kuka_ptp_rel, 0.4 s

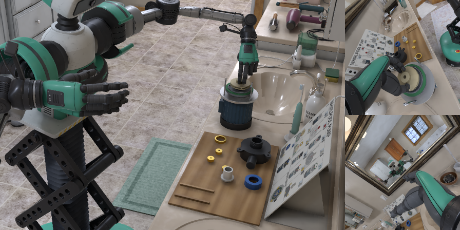R joints 21 51 40 117 -80 67 -111, 427 -334 585, 31 95 -4, 95 -31 6, 96, tips 15 -12 123, 21 106 124, 4 106 125, -13 107 122, -28 104 102. L joints 96 85 -98 61 130 -84 -91, 403 573 208, -2 1 -100, -46 89 2, 41, tips 15 -19 124, 23 -74 126, 6 -75 125, -10 -41 65, -21 -39 59. Torso joints 284. Base. Camera 1015 -1106 1077, -41 75 -51, 87 50 4

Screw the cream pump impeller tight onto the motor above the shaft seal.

R: PTP_REL {A1 0.21, A2 0.23, A3 -0.28, A4 -0.14, A5 0.00, A6 -0.15, A7 0.08}
L: PTP_REL {A1 -0.73, A2 13.78, A3 1.78, A4 22.97, A5 -16.11, A6 24.91, A7 44.31}
L: GRIP(40.6)
L: SET_ring({ring_x 0.1, ring_y 1.4, ring_z 0.1})
SET_torso({t1 -0.9})
